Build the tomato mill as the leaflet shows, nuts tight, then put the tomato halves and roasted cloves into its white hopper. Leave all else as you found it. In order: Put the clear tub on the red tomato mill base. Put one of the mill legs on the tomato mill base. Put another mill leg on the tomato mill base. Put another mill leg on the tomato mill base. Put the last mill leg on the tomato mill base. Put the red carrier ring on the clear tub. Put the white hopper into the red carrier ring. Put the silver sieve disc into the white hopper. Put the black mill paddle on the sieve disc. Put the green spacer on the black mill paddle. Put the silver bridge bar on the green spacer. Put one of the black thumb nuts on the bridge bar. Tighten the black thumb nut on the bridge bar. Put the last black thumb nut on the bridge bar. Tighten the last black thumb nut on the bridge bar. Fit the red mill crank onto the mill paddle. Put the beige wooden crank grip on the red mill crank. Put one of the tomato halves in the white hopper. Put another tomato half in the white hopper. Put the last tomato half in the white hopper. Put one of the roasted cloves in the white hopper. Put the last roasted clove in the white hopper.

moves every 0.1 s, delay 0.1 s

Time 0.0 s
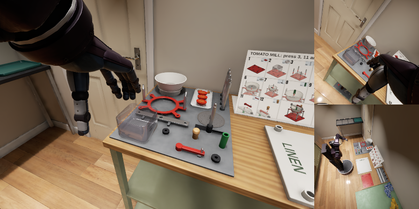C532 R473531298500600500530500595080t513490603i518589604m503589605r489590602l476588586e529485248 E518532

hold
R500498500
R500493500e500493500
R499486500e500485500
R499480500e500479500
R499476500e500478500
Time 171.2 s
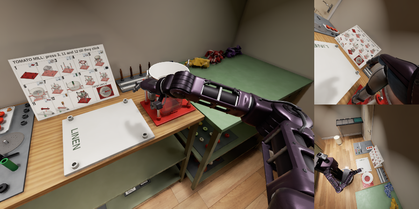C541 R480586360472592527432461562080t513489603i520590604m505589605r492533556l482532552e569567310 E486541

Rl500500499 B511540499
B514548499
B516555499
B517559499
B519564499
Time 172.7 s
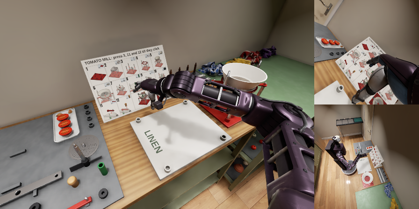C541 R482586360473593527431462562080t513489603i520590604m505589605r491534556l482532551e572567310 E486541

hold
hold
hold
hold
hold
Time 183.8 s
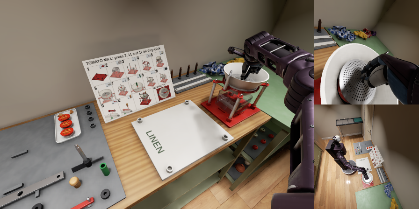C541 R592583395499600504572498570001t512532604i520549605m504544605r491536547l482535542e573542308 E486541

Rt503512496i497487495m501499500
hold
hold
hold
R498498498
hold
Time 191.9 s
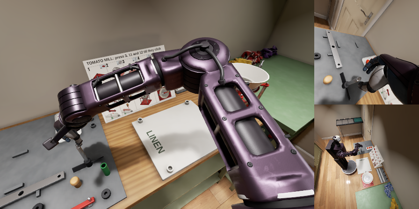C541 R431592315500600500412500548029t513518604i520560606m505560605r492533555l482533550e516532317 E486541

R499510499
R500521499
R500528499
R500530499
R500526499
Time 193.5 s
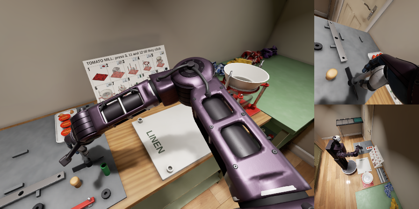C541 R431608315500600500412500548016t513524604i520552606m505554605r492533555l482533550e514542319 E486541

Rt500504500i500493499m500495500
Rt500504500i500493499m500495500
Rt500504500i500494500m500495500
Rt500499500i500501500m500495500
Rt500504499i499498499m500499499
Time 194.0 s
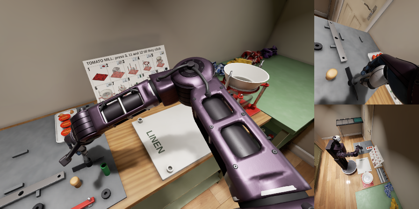C541 R431608315500600500412500548006t513527605i520545606m505547606r492533555l482533550e514542319 E486541

Rt501510497i498495497m500497498r500501499l500500499
R500494499t501514496i499496498m500497498r500500497l500500498
R500484499i499497498l501500498
R500471500501499500500t502514496i500497498m499494498r500500498l501500498
R500461501501498500500r500500498l501500498
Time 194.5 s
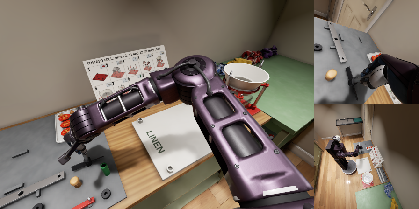C541 R431605315500600500412500548004t512528605i519542605m506547605r492533553l482533548e514541318 E486541

R500454503500497500500t502514496m499493497r500500498
R500449505500496500500t502515495i499498499m500491496r500500498l500500498e510472493
R500445507500496500500t502516494m500489494r500500498l500500498e509473492
R499443507500496500500r500500498e507477492
R499444507500495500500r500500498l500500498e504480492
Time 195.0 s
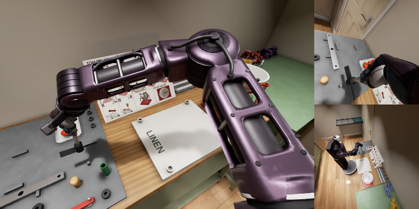C541 R431581318500600500410500543000t513530604i519538604m506548606r492533550l482533546e519527315 E486541

R500445506500495499500t501515495m499490495r500501498l500501498
R500446506500496499500
R499447506500496500500
R499453506500496500500i500501500m498488494r500501499l500501499
R500462504500497500500
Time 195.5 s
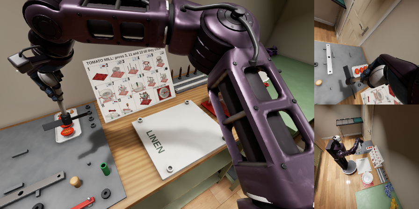C541 R431549322500600500406500535000t513530604i519538604m506548606r492534548l482534543e518517311 E486541

R500477502500498500500
R499490500
Rt500513495i501502500m500487493r499501500
hold
hold
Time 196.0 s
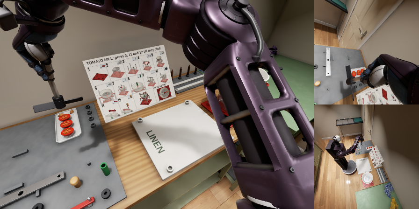C541 R431541323500600500405500532000t513531604i519538604m504548606r492535547l482535543e517516309 E486541

R500499499 B501498498
B504492494
B507483487
Rt499514495i501503501 B511474479
B515465472
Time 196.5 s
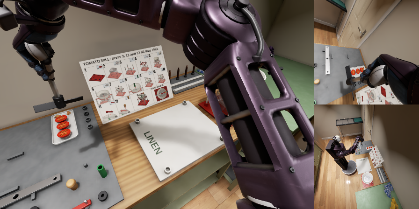C541 R431541323500600500405500532000t513531604i519538604m505548606r491536547l482535543e518516310 E486541

B518457466
B520451462
Rt499512495i499497498m500488494 B523445457
B524441454
B525437451
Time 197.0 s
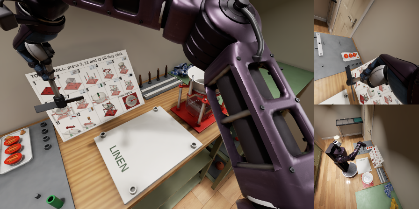C541 R431541323500600500405500532000t513530604i519538604m506548606r491536547l482535543e522516311 E486541

B526435449
Rt501515495m498487493 B526435449
B526436450
B524440453
B523443455
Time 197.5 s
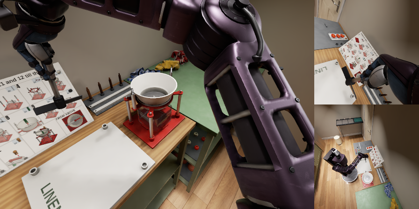C541 R431541323500600500405500532000t511529604i518536603m506548606r491536547l482535543e521515310 E486541

B521448459
B520454463
B517461469
Rt503515495 B513469476
B509478483
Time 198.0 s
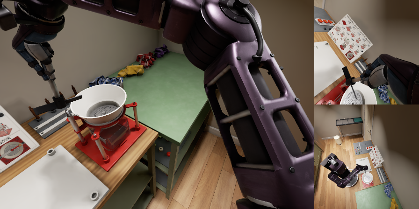C541 R431540323500600500405500532000t511530604i518536603m506548606r491536547l482535543e518515309 E486541

B506487489
hold
hold
hold
hold
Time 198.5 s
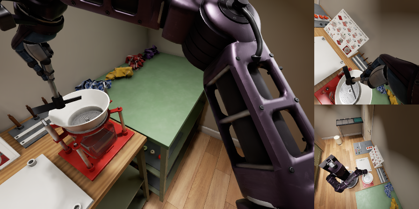C541 R431541323500600500405500532000t512530604i518536603m506548606r491536547l482535543e517516309 E486541

hold
hold
hold
hold
R499499500501498500500
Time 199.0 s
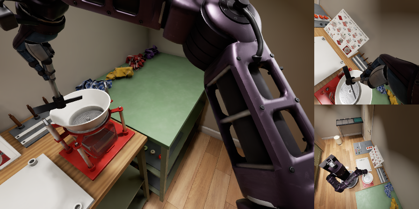C541 R431541323500600500405500532000t512530604i519536603m506548606r491536547l482535543e517516309 E486541

R500499503501496500500
R500500506502494499500
R501501509503491499500
R501502513504487499500
R501503515504485499500e495508503
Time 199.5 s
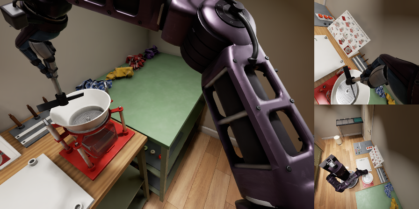C541 R431541327501600503402500521000t512530604i519536603m506548606r491536547l482535543e516519311 E486541

R500505516504484499500e494505501
R501508515505485499500e493507503
R501517513505487499500e497513506
R501528510503489499500e501518508
R500536507502493500500
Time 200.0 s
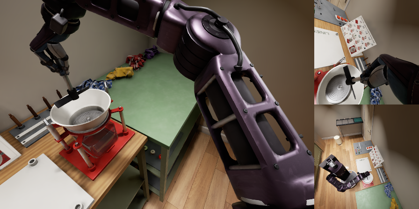C541 R432547336501599511400501495000t512530604i519536603m506548606r491536547l482535543e514525313 E486541

R500539504502496500500
R500533501t503514495m498487492
R500524499500499500500
R500517498
R499513498t501515495i499497498m503490495
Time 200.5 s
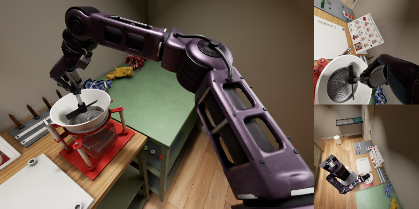C541 R432563338500599513401501489000t514530604i519537604m502546604r491536547l482535543e516533317 E486541

R499508498
R500503499
R500500499t499515495i499499499m499488494
hold
Rt501516494i500501500
